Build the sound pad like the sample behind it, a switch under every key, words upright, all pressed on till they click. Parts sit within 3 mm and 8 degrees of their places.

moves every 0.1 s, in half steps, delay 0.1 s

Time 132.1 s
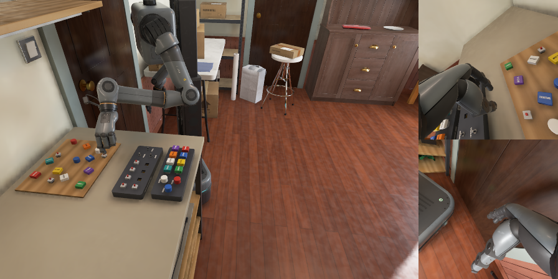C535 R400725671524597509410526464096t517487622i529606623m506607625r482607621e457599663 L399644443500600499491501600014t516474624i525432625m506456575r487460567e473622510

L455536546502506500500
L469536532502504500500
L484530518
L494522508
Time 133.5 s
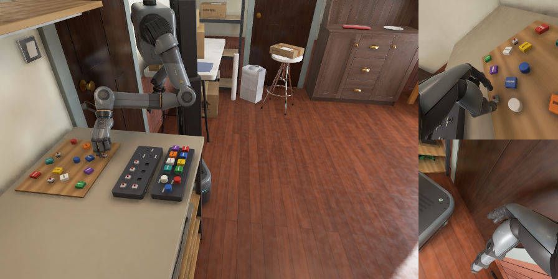C535 R400725671524597509410526464096t517487622i529606623m506607625r482607621e457599663 L392658451500600500494500600014t516474624i525432625m506456575r487460567e472624514

L500514500
L500506500
hold
hold
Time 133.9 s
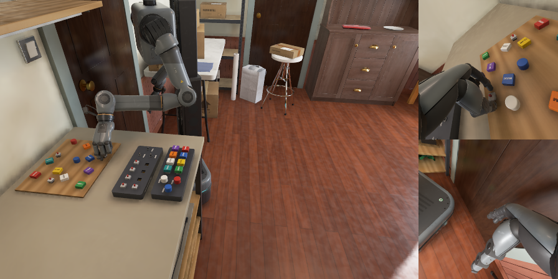C535 R400725671524597509410526464096t517487622i529606623m506607625r482607621e458599663 L392661451500600500494500600014t516474624i525432625m506456575r487460567e472624514

Lt500493500i499506500
Li499511500
Li499506500
Lt501494500i500506500
Lt501496499i500504499
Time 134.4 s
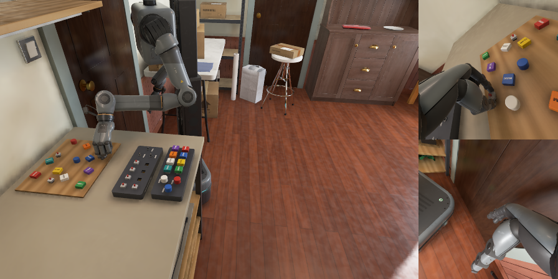C535 R400725671524597509410526464096t517487622i529606623m506607625r482607621e458599663 L392661451500600500494500600005t516469624i525439626m506456575r487460567e472624514

Lt501493498i499508497m500500498r500500498
Lt501490496i499512495m500500497r500500497
Lt502489496
L500494500t502488496i499511496m500500497r500500497
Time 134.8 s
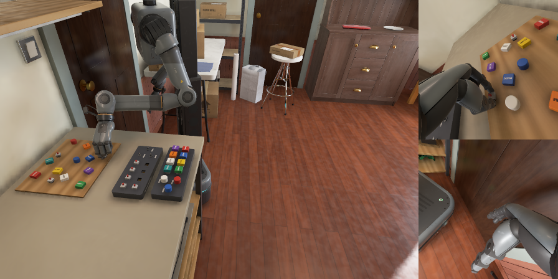C535 R400725671524597509410526464096t517487622i529606623m506607625r482607621e458599663 L392661451500600500494500600003t515468623i525441625m506456573r487460565e472624514

L500480500t503488497m500500497r500500497
L505460495m500500497
L518440488m500500497r500500497
L535430473500498500500
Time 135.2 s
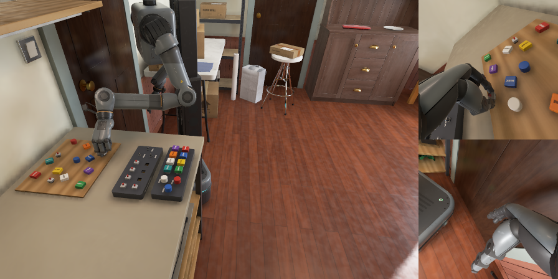C535 R400725671524597509410526464096t517487622i529606623m506607625r482607621e458599663 L393654450500600500494500600003t515468623i525441625m506456569r487460561e472623513

L554436458500494500500m500500497r500500497e521486485
L568450447500492500500
L576466441500492500500m500500497r500499498
L580478438500492500500
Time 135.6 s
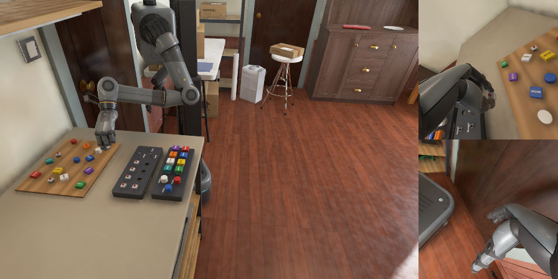C535 R400725671524597509410526464096t517487622i529606623m506607625r482607621e457599663 L405642440500600500490500600003t515468623i525441625m506456566r487460558e477620511

L581488435500492498500
L581500435500492498500m500499498r500499499e530482497
L579508436498492500500e529482499
L578520438498492500500e523486501
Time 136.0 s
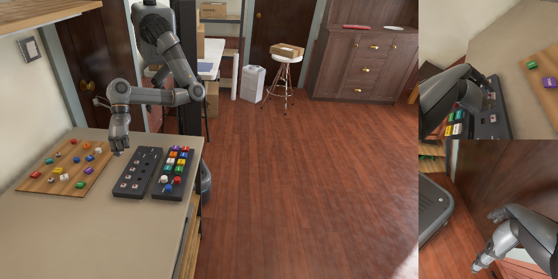C535 R400725671524597509410526464096t517487622i529606623m506607625r482607621e457599663 L423640426500600501484499599003t515468623i525441625m506456564r487459557e483617510

L569532446500492500500
L554542458
L535546473498496499500
L517542486
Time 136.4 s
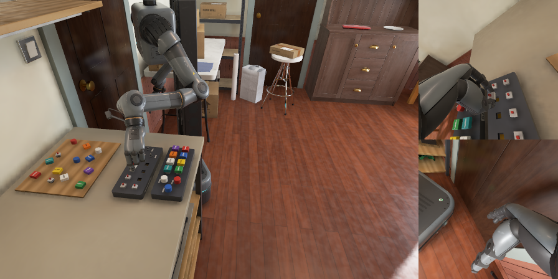C535 R400725671524597509410526464096t517487622i529606623m506607625r482607621e458599663 L437648416500600501480499598003t515468623i525441625m506455563r487458557e485616511

L505532495
L500518500
hold
hold
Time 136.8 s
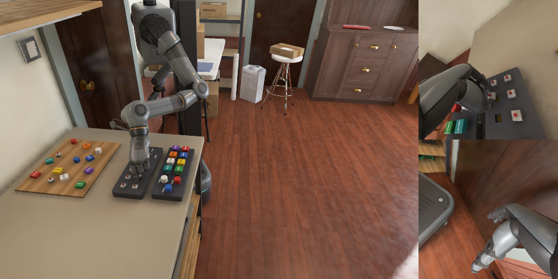C535 R400725671524597509410526464096t517487622i529606623m506607625r482607621e458599663 L438654415500600500479500598003t515468623i525441625m506455563r487458557e485616512

L500500500
hold
L500502500500498500500
L498506500500492500500t504489497r500499500
L498510500500490500500
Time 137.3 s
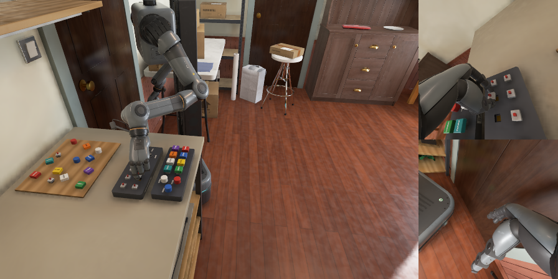C535 R400725671524597509410526464096t517487622i529606623m506607625r482607621e458599663 L438654415500600500476500597003t515468623i525441625m506455563r487458557e484617512

L498510500
L500506500500498500500
L500502500
hold
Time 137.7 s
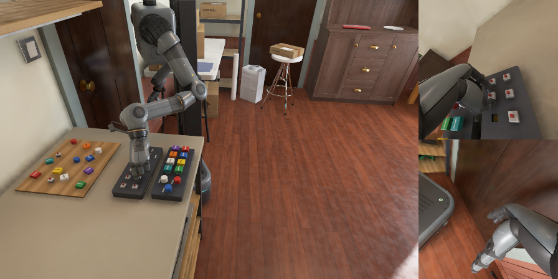C535 R400725671524597509410526464096t517487622i529606623m506607625r482607621e458599663 L438656415500600500474500596004t516468623i525441625m506455563r486457557e483618512

hold
Lt502494499i500506499
Lt499500500i500501500
Lt500501500i500499500
Lt500502500i500499499
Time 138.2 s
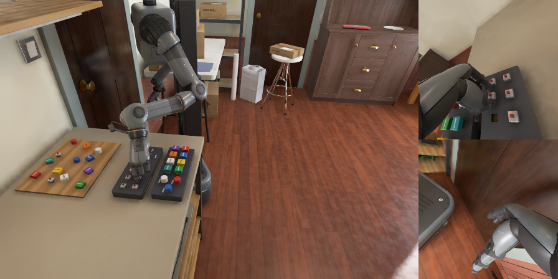C535 R400725671524597509410526464096t517487622i529606623m506607625r482607621e458599663 L438656415500600500474500596006t516469624i525440626m506455563r486457557e483618512

Lt500502500i500498500
Lt500503500i500497500
Lt501504500i501495500m500501504r500501504
Lt501503500m500500506r500502506
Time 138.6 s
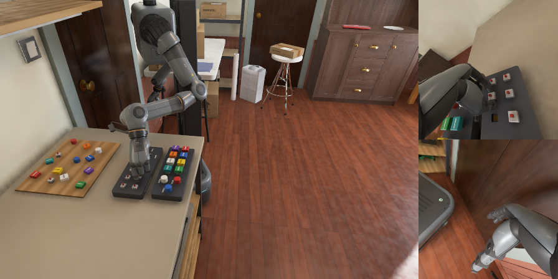C535 R400725671524597509410526464096t517487622i529606623m506607625r482607621e458599663 L438656415500600500474500596010t516472624i525437625m506455564r486458557e483618512

Lt501501500m500500506r500503507
Lm500500506r500501505
L500492500498502500500m500500505r500500504
L500480500494506499500m500501505
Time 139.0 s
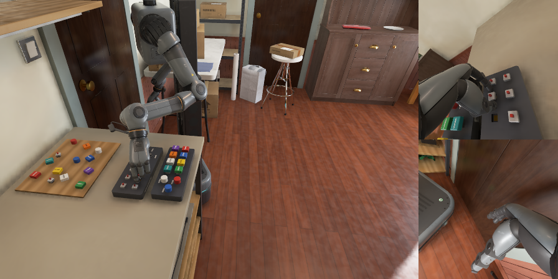C535 R400725671524597509410526464096t517487622i529606623m506607625r482607621e458599663 L438655415500600499474501597012t517474624i525434625m506456572r487460565e483618513

L500476502493506498500r500500502
L500478502
L500484500e507494494
L500492498
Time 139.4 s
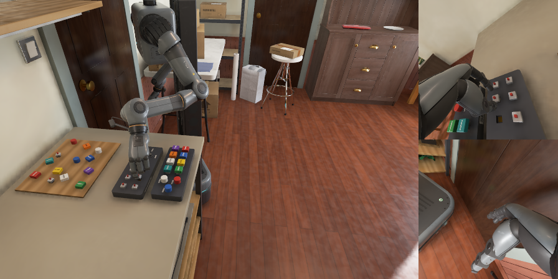C535 R400725671524597509410526464096t517487622i529606623m506607625r482607621e458599663 L438651415501600496477504597012t517473624i525434625m506457575r487460567e485616513

hold
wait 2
Lt500494500i499505500
hold
Li499505500
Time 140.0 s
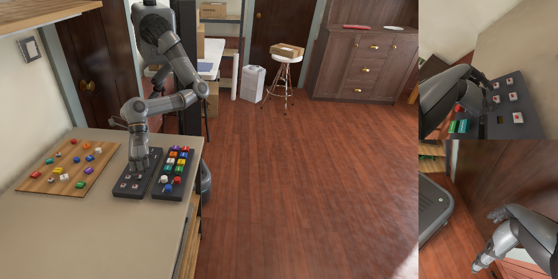C535 R400725671524597509410526464096t517487622i529606623m506607625r482607621e458599663 L438650415501600496477504597009t517471624i525436625m506457575r487460567e485616512

Lt500495500i499506500
Lt500495500i499505500
Lt501496499i500504499m500500499r500500499
Lt500498500i500502500m500499500r500500501
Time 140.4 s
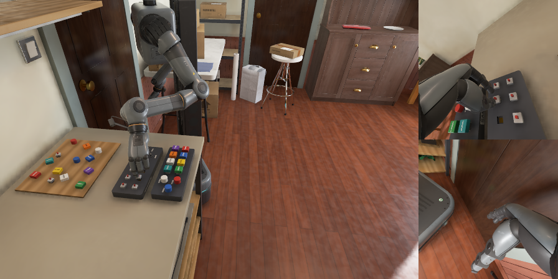C535 R400725671524597509410526464096t517487622i529606623m506607625r482607621e458599663 L438650414501600496477504597000t517465624i524442625m506457575r487460567e485616512

Li500501500r500500501
L500504500500496500500m500500501r500500501
L499510502498490500500
L499516502
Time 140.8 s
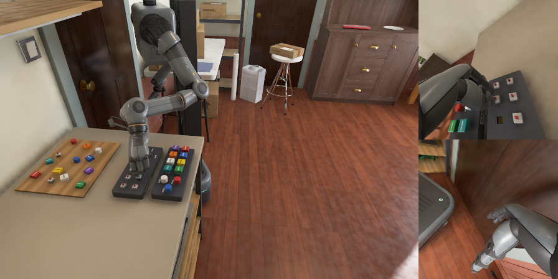C535 R400725671524597509410526464096t517487622i529606623m506607625r482607621e458599663 L438651415501600496473504596000t517464624i524444625m506456575r487460567e484617513

L500518500500502500500
L502520500500506500500
L502520500500504500500
L502526501
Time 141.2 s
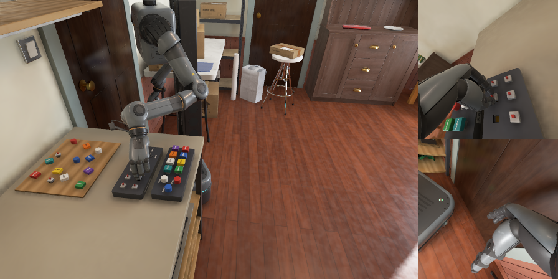C535 R400725671524597509410526464096t517487622i529606623m506607625r482607621e458599663 L438654415501600495475505597000t516464624i524444625m506456575r487460567e484617514

L502532501
L502538501
L502540501t501500500
L505542503
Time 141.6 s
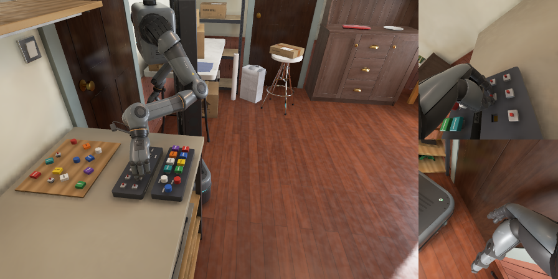C535 R400725672524597509410526464096t517487622i529606623m506607625r482607621e457599663 L438656415501600493476507597000t516463623i524443625m506456575r487460567e484618515

L504542501506500499500
L504532499
L503514497i500502499
L501500496t502502501
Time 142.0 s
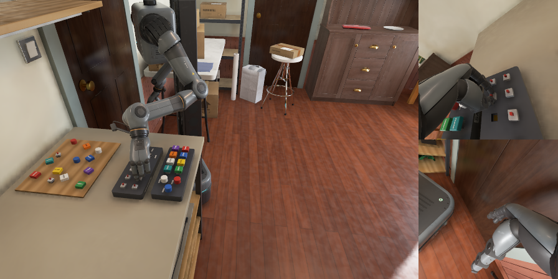C535 R400725672524597509410526464096t517487622i529606623m506607625r482607621e457599663 L438656415501600495476505597000t516463623i524442625m506456575r487460567e484618514

L501490496i500503499e504494493
L500486500e506492492
L500488500i500501500
Lt499499500i500499501
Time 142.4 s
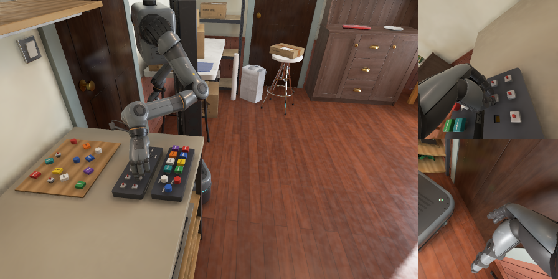C535 R400725671524597509410526464096t517487622i529606623m506607625r482607621e458599663 L438654415501600496476504597000t518464624i524445624m506456575r487460567e485617513

hold
hold
hold
L498486500t500502500i500498500
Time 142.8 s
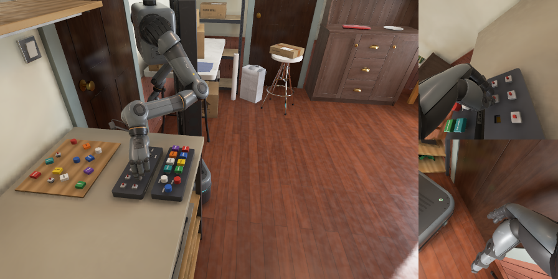C535 R400725671524597509410526464096t517487622i529606623m506607625r482607621e458599663 L438653414501600496476504597000t517464624i524444625m506456575r487460567e485617513

L494470501t500507500i501493500
L469458501t500511500i501489500
L438456500500502500500
L413464498502504500500
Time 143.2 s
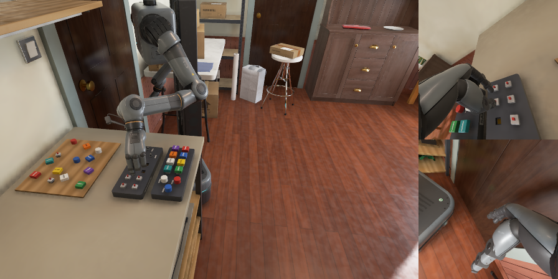C535 R400725671524597509410526464096t517487622i529606623m506607625r482607621e458599663 L431645415501600496476504597011t517472624i525435625m506456575r487460567e482617509

L401476499
L395484498502502501500e438508449
L393488501e437504451
L393494501502504500500
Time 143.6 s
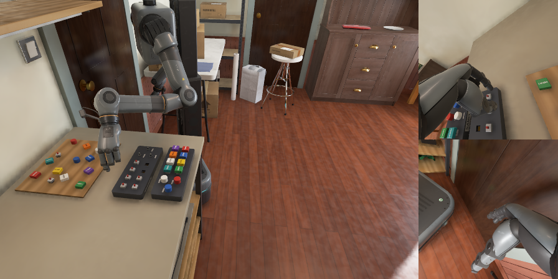C535 R400725671524597509410526464096t517487622i529606623m506607625r482607621e458599663 L409641414500600497478503597014t517475624i525433625m506456575r487460567e468619498

L393498499502504500500
L393502499
L393506499500502502500
L395510498500504502500
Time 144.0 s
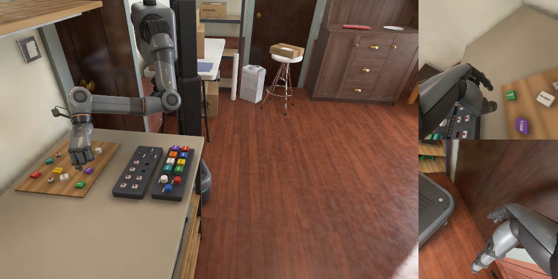C535 R400725671524597509410526464096t517487622i529606623m506607625r482607621e458599663 L385642414501600498480502598014t517475624i525433625m506456575r487460567e451619490

L395516500502504501500e425490477
L401522499502504501500
L409526499
L428532501500502502500
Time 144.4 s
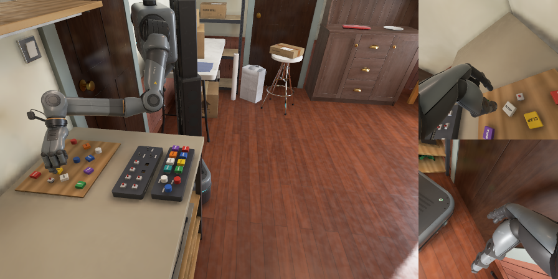C535 R400725671524597509410526464096t517487622i529606623m506607625r482607621e458599663 L364646414501600500482500598014t517475624i525433625m506456575r487460567e434617486

L449534500
L471530501
L488522501
L496514501
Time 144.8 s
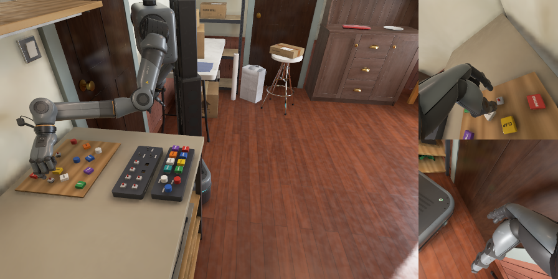C535 R400725671524597509410526464096t517487622i529606623m506607625r482607621e458599663 L356652414500600500483500599014t517475624i525433625m506456575r487460567e428616487

hold
hold
hold
L500510500
L500522500
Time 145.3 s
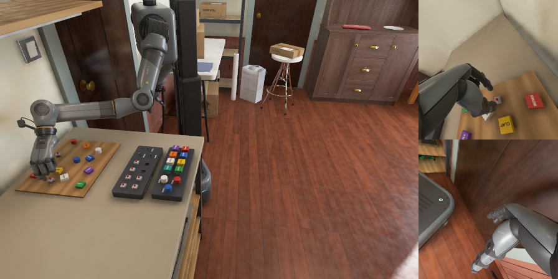C535 R400725671524597509410526464096t517487622i529606623m506607625r482607621e458599663 L356653414500600500483500599014t517475624i525433625m506456575r487460567e428616487

L500528502
L500528502
L500522500
L500514500
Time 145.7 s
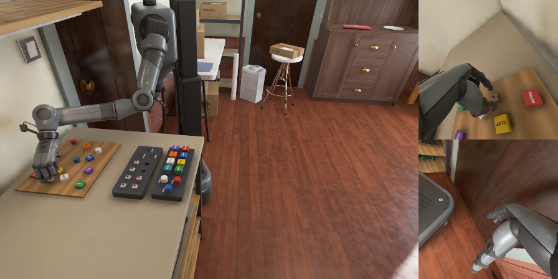C535 R400725671524597509410526464096t517487622i529606623m506607625r482607621e458599663 L356659415500600500483500599014t517475624i525433625m506456575r487460567e428617488

hold
hold
hold
Lt500493500i499506500
hold
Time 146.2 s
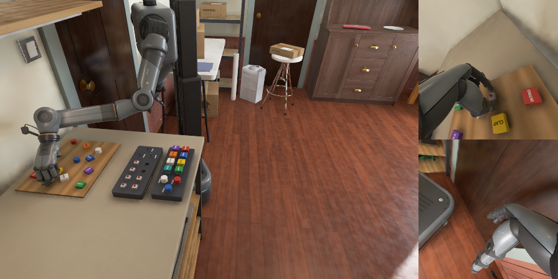C535 R400725671524597509410526464096t517487622i529606623m506607625r482607621e458599663 L356660415500600500483500599014t517475624i525433625m506456575r487460567e428617488

Li499507500
Lt500494500i499507500
Lt500498499i500504499r500500499
Lt501494498i500507497m500500498r500500498
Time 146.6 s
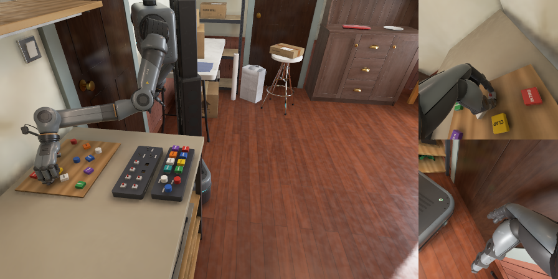C535 R400725671524597509410526464096t517487622i529606623m506607625r482607621e458599663 L356660414500600500483500599004t516468624i525439626m506456575r487460567e428617488

Lt501490496i499510495m500500497r500500497
Lt501489496r500500497
L500494500t502489497i499510497m500500497r500500497
L500480500m500500497r500500497
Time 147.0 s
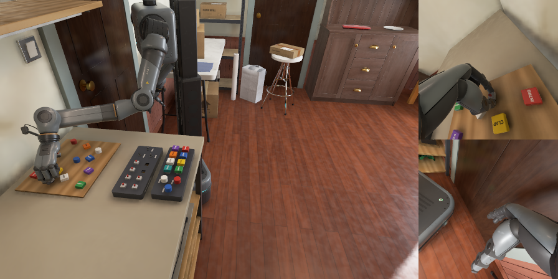C535 R400725671524597509410526464096t517487622i529606623m506607625r482607621e458599663 L356660414500600500483500599003t515467623i525440624m506456572r487460564e428617488

L510460500m500500497r500500497
L528442504m500500497r500500497
L553436508e546502493
L577444511m500500497r500499497
